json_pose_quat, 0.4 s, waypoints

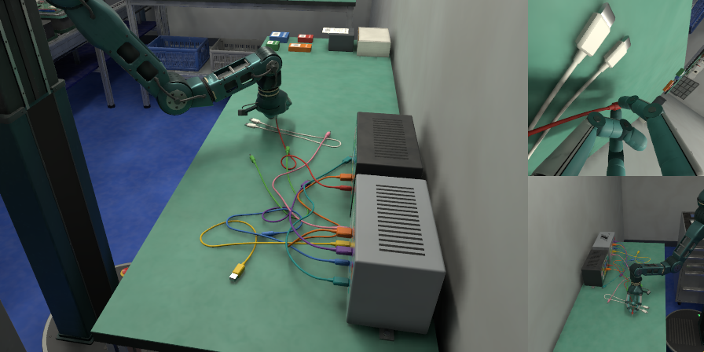R 472 367 882, 5 75 -66, 4 66 75, 20, tips 0 30 106, 11 6 154, -11 6 154. Base. Camera 660 -893 1488, -15 82 -56, 98 18 -1
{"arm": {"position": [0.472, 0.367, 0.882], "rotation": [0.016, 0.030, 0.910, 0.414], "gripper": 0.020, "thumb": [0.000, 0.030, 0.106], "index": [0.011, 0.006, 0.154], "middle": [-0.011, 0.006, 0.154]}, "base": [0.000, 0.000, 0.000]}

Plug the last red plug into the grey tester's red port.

{"arm": {"position": [0.397, 0.389, 0.904], "rotation": [-0.007, -0.018, 0.909, 0.415], "gripper": 0.005, "index": [-0.004, -0.002, 0.145], "middle": [0.005, -0.003, 0.146]}}
